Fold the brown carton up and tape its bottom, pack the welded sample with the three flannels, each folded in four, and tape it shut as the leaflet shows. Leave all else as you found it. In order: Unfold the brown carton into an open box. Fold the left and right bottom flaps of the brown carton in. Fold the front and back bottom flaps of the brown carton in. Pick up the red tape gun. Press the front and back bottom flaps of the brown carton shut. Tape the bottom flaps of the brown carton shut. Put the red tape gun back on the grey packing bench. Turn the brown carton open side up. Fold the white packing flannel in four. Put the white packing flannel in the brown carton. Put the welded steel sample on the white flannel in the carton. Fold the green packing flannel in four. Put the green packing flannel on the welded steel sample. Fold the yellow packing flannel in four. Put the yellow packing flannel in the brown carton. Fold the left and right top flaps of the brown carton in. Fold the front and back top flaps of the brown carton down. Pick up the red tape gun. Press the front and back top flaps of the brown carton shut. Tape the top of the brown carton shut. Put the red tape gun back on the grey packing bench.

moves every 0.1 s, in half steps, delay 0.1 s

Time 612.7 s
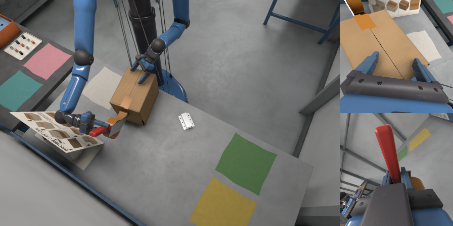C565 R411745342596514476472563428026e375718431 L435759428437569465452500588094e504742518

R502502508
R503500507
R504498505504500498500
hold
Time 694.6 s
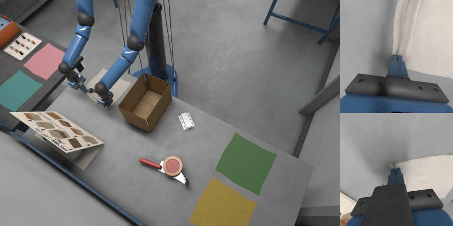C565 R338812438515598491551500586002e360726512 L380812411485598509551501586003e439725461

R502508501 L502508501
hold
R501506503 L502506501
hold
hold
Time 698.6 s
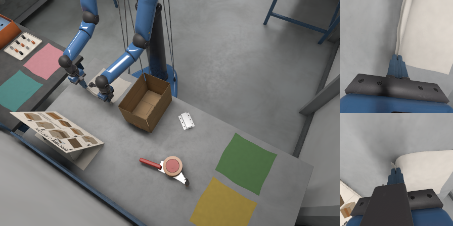C565 R340803442512598488551504586002e365731522 L383802415483598505550504586003e447730470

R512472522495502504500 L513472520495500504500
R514474523493500503500 L516474524495498504500
R517476525492500505500 L516476527492498505500
R518478528492502505500 L518478528492498505500
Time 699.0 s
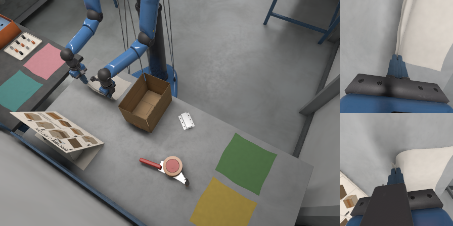C565 R343796447510598483552510585002e369734531 L386796420480598501550509586003e453733477

R518480528492502505500 L518480528493498503500
R518486528493502503500 L518486528493500503500
R520492529493502503500 L520490529492500505500
R520494529492502505500 L520494532492498505500
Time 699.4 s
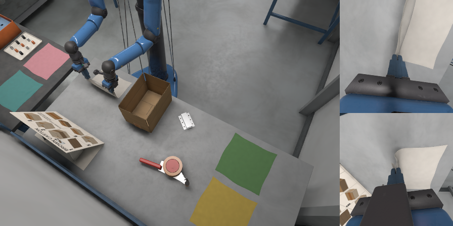C565 R347792453506597477553516583002e373736541 L390792426477597495548516586003e461735485

R520496532492502505500 L520498532493498503500
R520500532492500505500 L520502532493498503500
R520506532492500505500 L520504532494498506500
R519510530492502505500 L520508529494500506500
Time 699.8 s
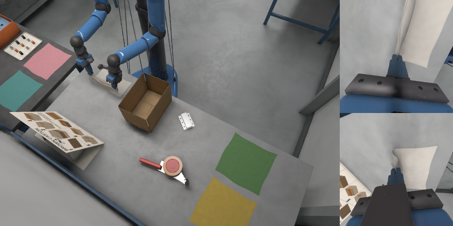C565 R351791459503596472553522582002e378736552 L394791432475596490547521586003e469736493

R519514530493502503500 L520514529492500505500
R518518528493502503500 L520518529492498505500
R517520525492502505500 L518520528492498505500
R516522524492502505500 L516522524493498503500
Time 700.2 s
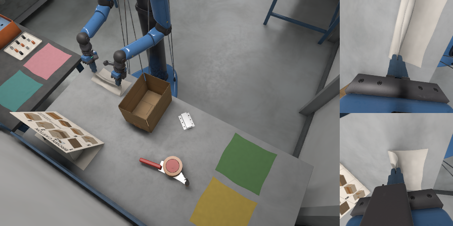C565 R356794467500594467553528580002e381735562 L399794440471594484545528585003e478735501

R514524523492500505500 L514524523493498503500
R514528523492500505500 L515528521492500505500
R513530520493502503500 L515530521494500506500
R510532518493502503500 L513530517495498504500
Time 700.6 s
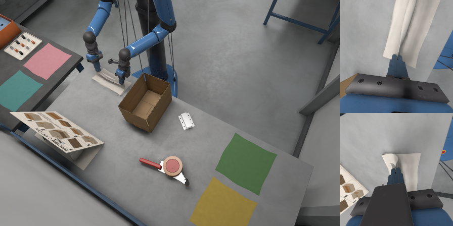C565 R359799471497593462553534578002e383733571 L402799444469593479543533584003e485734505

R508532514492502505500 L510532514493498503500
R507530511 L507532511493500503500
R506528509496500502500 L506528509496500502500
R505520508496500502500 L505520508496498502500
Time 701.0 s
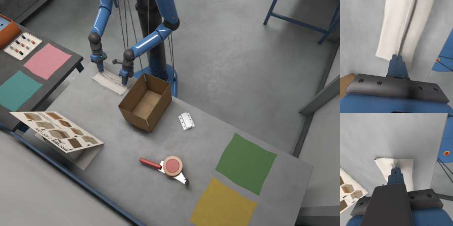C565 R362807475493590458553539575002e383732575 L405807448466590474541539582003e489733507

R501512506496500502500 L504514505
R501510506
hold
L500500500
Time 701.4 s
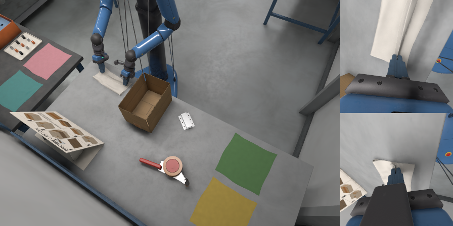C565 R362810476492589456552542575002e383732576 L406810449465589472540541582003e490733507

hold
R500500500500502500510 L500500500500500500505
R502498501500502500505 L502498501
R502498504500500500511 L502498504500500500511
R501498506 L504498505
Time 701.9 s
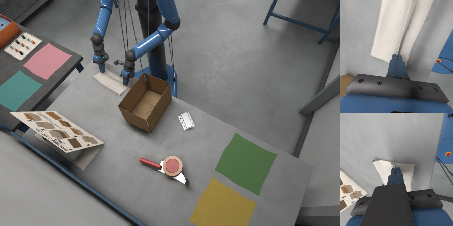C565 R363810477492589456553541574002e383732577 L406810449465589472540541582003e490733507

R503498507500500500513 L503496507500500500507
R504496505 L503496507
R502498504 L502498504
hold
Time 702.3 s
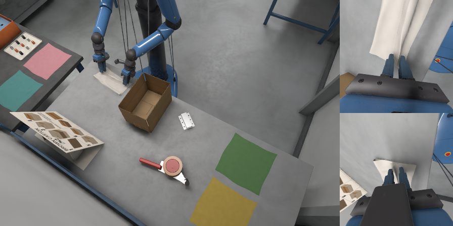C565 R363810478492589456553541574018e383731578 L407809451465590472540541582018e492732508

hold
R500498500503498499500 L500498500502502497500
R501498498508498498500 L498498499506502494500
R498498496512498496500 L498500496510502492500
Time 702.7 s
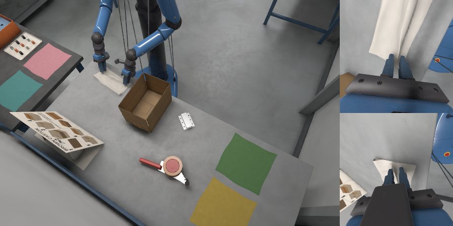C565 R363810478493590456552541575018e383731578 L407809451466590473541540582018e491732507

R496498495516498493500 L498502496514502490500
R498500496521498492500 L498500496516502486500
R498500496524496491500 L499498494518504483500
R498500496524496491500 L500500496519504481500
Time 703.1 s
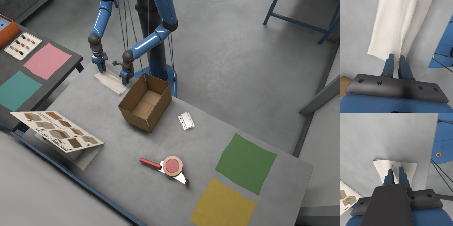C565 R363809477496594465553531579018e382733572 L406809450471594481544531584018e486734505

R499500497526498492500 L499502497519502481500
R498500499526498492500 L500500500519502481500
R501500503523496493500 L502500504518504483500
R509500515518498494500 L508502514515502488500
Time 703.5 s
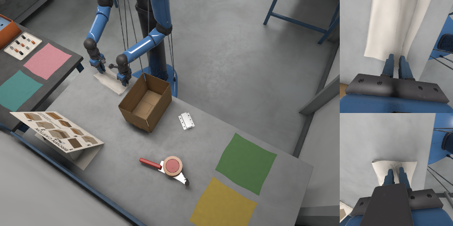C565 R362809477504599486552510585018e380735561 L406809450486599497550510586018e477736499

R515500528510500495500 L516502527509500494500
R517500529504500498500 L517500529504500498500
R515500526 L516498527
R512500519 L512500519
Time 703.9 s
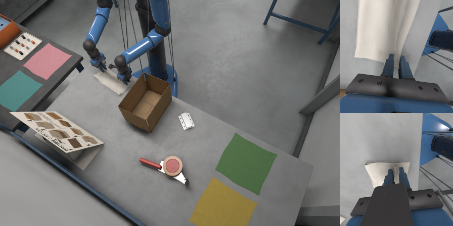C565 R365810481507600495551500586018e380735560 L409810454492600504551500586018e476736499

R507500511 L507500511
hold
hold
R500500500
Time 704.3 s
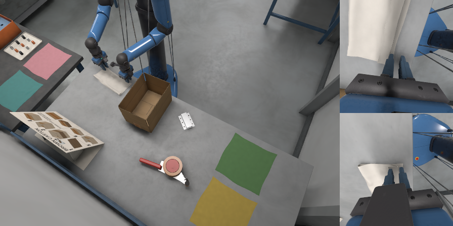C565 R367810484507600495551501586018e380735564 L411810457493600504551500586018e479735500

hold
hold
hold
R503498499502502501506 L497498498501502498505
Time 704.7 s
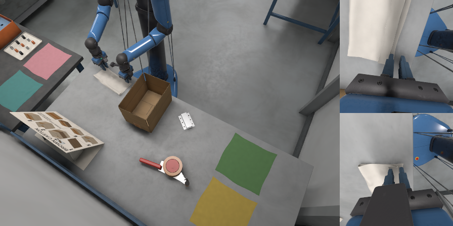C565 R367810484507600495551501586018e380735564 L411810457492600505551500586018e479735500

R504496500502504501516 L490496494499506497513
R507494500502508501500 L485494491498508499500
R509492501502510501522 L483494489498508499520
R506496499502510504500 L484496488498510496500
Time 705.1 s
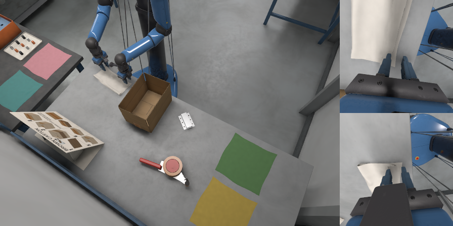C565 R368809484506600496554500584034e380735564 L409809456494600504554500584031e477736499

R500500496502510504506 L487498487498510496507
R498502492502508504500 L493502489498508496500
R497502493502506504500 L495502492498506496500
L498502496
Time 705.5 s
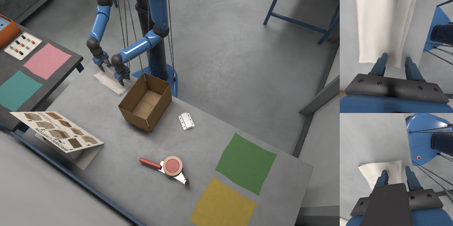C565 R368809483503600497560500580050e379735563 L406809453497600503560500580051e473736496

L500500500498502499500
hold
hold
R500502500 L499502502
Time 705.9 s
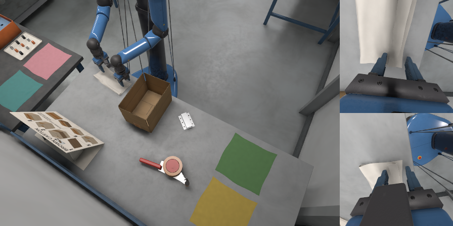C565 R368809483503600497561501579050e379735562 L406809453498600503561499579051e472736495

R500506500 L498504499
R500508500 L498506499
R500508500 L500508500
R502508501 L502508504
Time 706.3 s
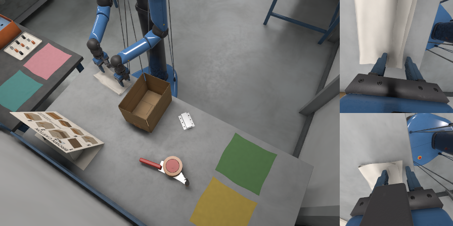C565 R368810483503600497561501579050e379735562 L406810453498600503561499579051e472736495

R502506504 L504504505
R505502508 L505502508
R506500509 L505500508
R506500506 L505500508
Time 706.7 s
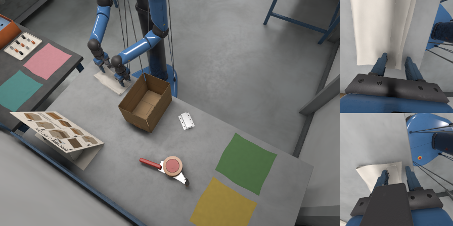C565 R369811484503600497561501579050e379735563 L406811453498600503561499579051e472736496

R504500505 L504500505
hold
L502498501
R500500500
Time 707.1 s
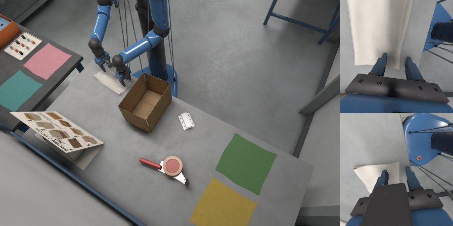C565 R370811485503600497561501579050e379735564 L407811455498600503561499579051e474736496

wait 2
R502498501
R501496503 L501494503
R502492504 L502492504
R504492505 L504490505
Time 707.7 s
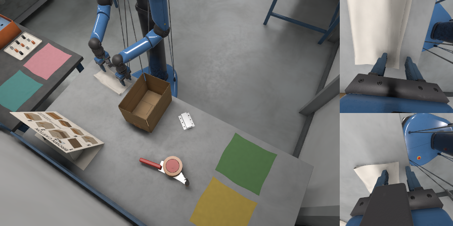C565 R370810485503600497561501579050e379735564 L407811455498600502561499579051e474736497

R505490508 L506488509
R507490511 L508488510
R509492512 L508492510
R509496512 L509494512
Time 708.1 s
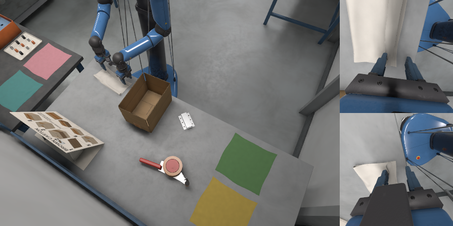C565 R371808487503600497561501579050e379734567 L409809457498600502561499579051e476736498

R510498511 L509496512
R509498512 L509498512
R510500514 L509498512
R510500514 L510500514
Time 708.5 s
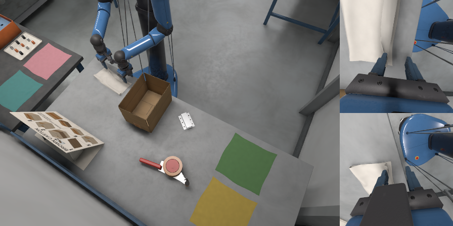C565 R373808490503600497561501579050e379734569 L411808459498600502561499579051e479735499

R509502512 L509500512
R509502512 L510500514
R510502514 L510500514
R510504511 L509502512
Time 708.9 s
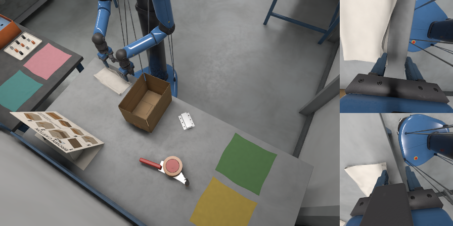C565 R375808493503600497561501579050e378733572 L413808462498600502561499579051e482735501

R508504510 L507502511
R508502510 L507500511
R506502509 L505500508
R504502505 L504500505
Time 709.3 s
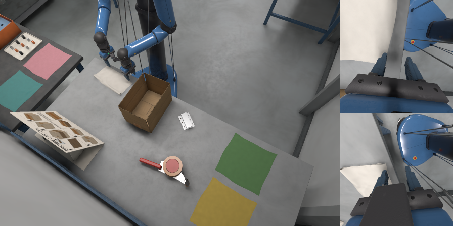C565 R377808495503600497561501579050e377732575 L415809465498600502561499579051e484734502

hold
hold
hold
R497496498502494501500 L500488493496502502500
R494492499502488501500 L498476485492502505500
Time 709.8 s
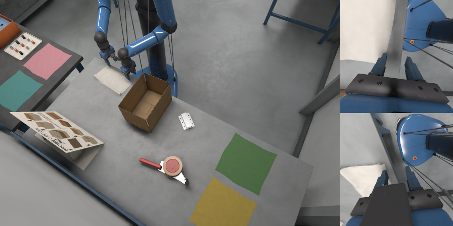C565 R378809496503600497561501579050e377732575 L415809465498600502561499579051e485734502

R492486497502484504500 L500460474490502505500
R490482494501478503497 L502450466484502507500
R486478492501472503500 L499438460481502507500
R485474491500468504500 L495430455479504508503
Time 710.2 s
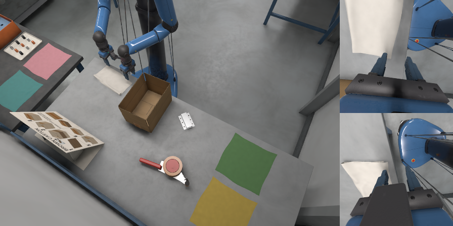C565 R376806495502600498550501587050e378733575 L415801460494600494562508578051e487734504

R486478489500468504500 L488426455478504510500
R487482487499468502500 L484426457478502510504
R485488486499468502497 L484426457478502510500
R484496483500468504500 L484426457478504510500
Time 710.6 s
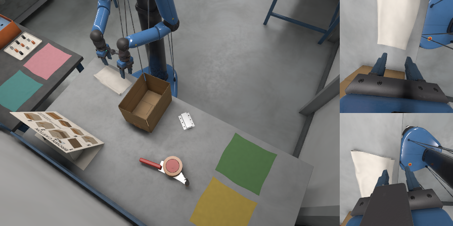C565 R373801492500600497527502596047e379733573 L413784450486597478563526574055e488733506

R486500482500466504500 L482424456478504510500
R488502481501466503500 L482424456479504511504
R488502481501468503500 L486426454479502511500
R487502480501468503500 L490428451478502510500
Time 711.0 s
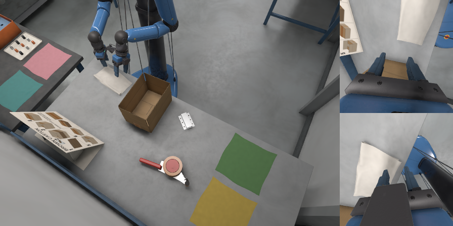C565 R370801488499600497501503600044e379734569 L409767440478590463562542566059e486734505

R486502482500468504500 L498432447478504510500
R486502482500468504497 L509438440480504509500
R487502483501468503497 L522450434483502508500
R487502480501468503500 L532462430483502508500
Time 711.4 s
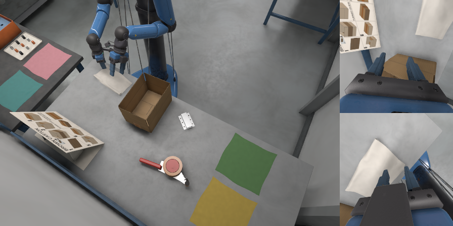C565 R367801484497600497479503598044e379735565 L408754430471582451560555558059e483734505

R487502480498468503500 L539474430485502505500
R488502481498466503500 L545482431488500504500
R487502480501466503500 L547488432490500505500
R487502480501468503500 L548488431490500505500
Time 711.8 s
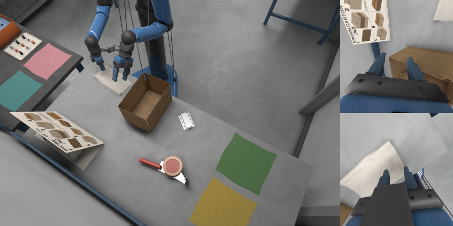C565 R364802480496600495452502588041e379735561 L417746412466574442558565549059e478735507

R487502483500468504500 L548488431491500504500
R488504481500470504500 L548488433491502504500
R491520485501476503500 L544490440491502504500
R494534491499484502500 L537490448492500502500
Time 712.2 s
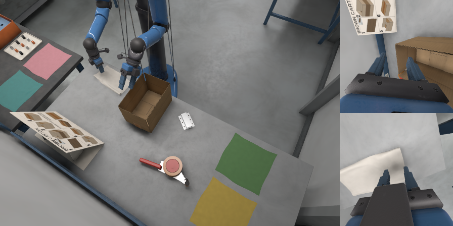C565 R361802476494600494434501575041e378736557 L427743399463569438556570545059e472736503

R496536495500492500500 L527492460494500501500
R498530499 L519494474496500502500
R499516502 L510496487
hold
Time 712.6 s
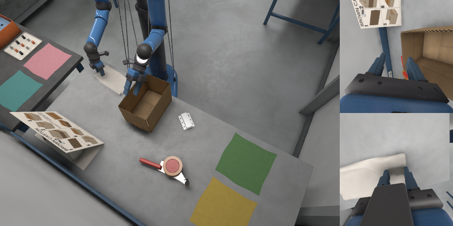C565 R360809474494600494426500568041e378736554 L434742388461565435555573540059e470736498

hold
hold
hold
hold
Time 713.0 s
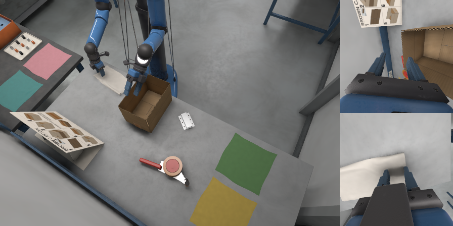C565 R360811474494600494427500568041e378736554 L435741387461565435554574540059e470736498

R508504503
R514506504 L500500500
hold
hold
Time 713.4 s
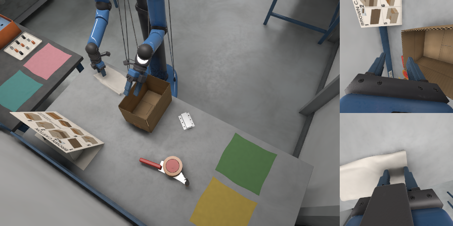C565 R361811474494600494427500568041e378736555 L435741387461565435554574540059e470736498

hold
R500500500
R500502500
R500504500
R500504500
